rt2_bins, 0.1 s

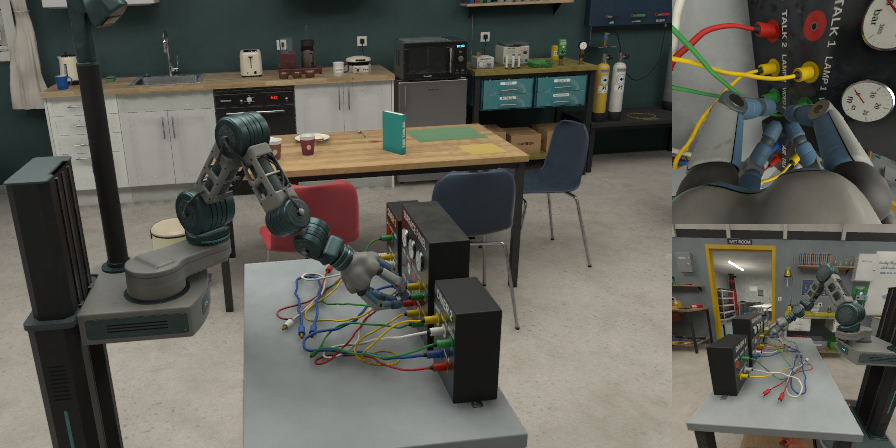R 635 -99 136, 77 1 -64, 46 -70 55, 24, tips 0 -28 157, 14 0 157, 0 16 158, -17 0 157. Base. Camera 348 -1524 862, 9 93 -35, 99 -11 -3

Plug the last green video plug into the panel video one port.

0 129 128 126 128 128 128 222 128 128 128 127 128 128 128 127 128 129 128 128 128 128 128
